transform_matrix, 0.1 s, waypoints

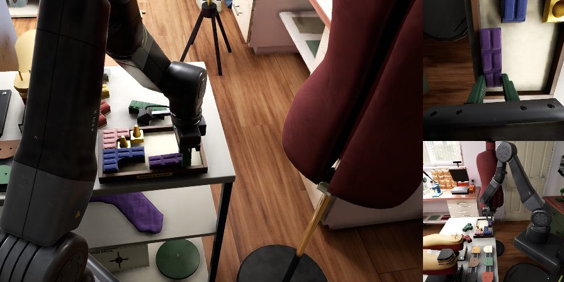R 486 77 42, 0 0 -100, 61 79 0, 30. Base. Camera -17 -338 798, 57 38 -73, 62 -78 7
matrix: -0.791 0.612 -0.001 0.486 0.612 0.791 -0.001 0.077 0.001 -0.001 -1.000 0.042; gripper: 0.030
base: 0.000 0.000 0.000

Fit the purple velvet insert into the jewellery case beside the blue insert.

matrix: -0.783 0.623 0.000 0.445 0.623 0.783 -0.001 0.113 0.000 -0.001 -1.000 0.042
